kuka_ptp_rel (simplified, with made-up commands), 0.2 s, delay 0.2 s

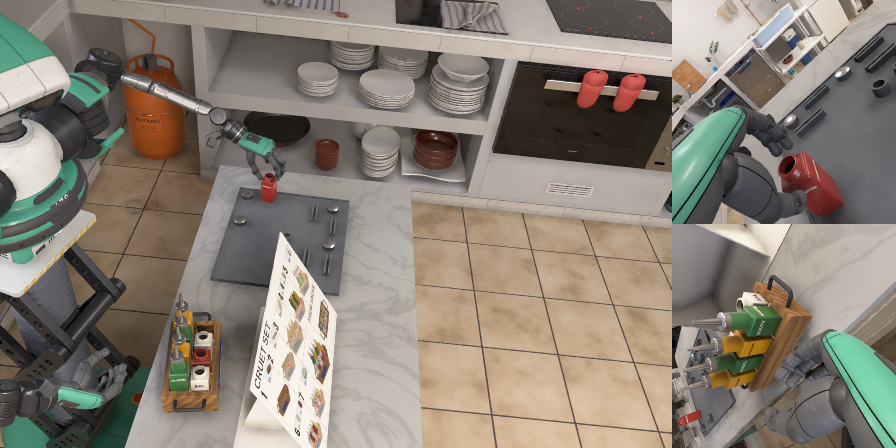R joints -51 67 23 126 121 -37 52, 322 -194 139, -2 100 -7, 68 -4 -74, 30, tips 15 24 125, 21 70 125, 4 69 125, -12 70 122, -28 72 109. L joints 104 123 -124 105 115 -17 -44, 337 571 94, 33 1 -94, -94 -2 -33, 45, tips 15 -17 125, 24 -77 126, 7 -78 125, -10 -40 66, -22 -39 59. Torso joints 350. Base. Camera 917 -818 1232, -19 73 -66, 94 32 9

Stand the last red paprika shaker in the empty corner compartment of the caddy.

R: PTP_REL {A1 0.01, A2 0.05, A3 -0.03, A4 0.02, A5 -0.02, A6 0.06, A7 0.05}
R: GRIP(30.3)
L: PTP_REL {A1 0.07, A2 -0.02, A3 -0.05, A4 -0.07, A5 0.05, A6 -0.04, A7 -0.06}
L: GRIP(38.1)
L: SET_thumb({thumb_x -0.1, thumb_y -5.2, thumb_z 0.0})
L: SET_index({index_x 0.0, index_y 4.6, index_z 0.0})
L: SET_middle({middle_x 0.0, middle_y 3.5, middle_z 0.0})
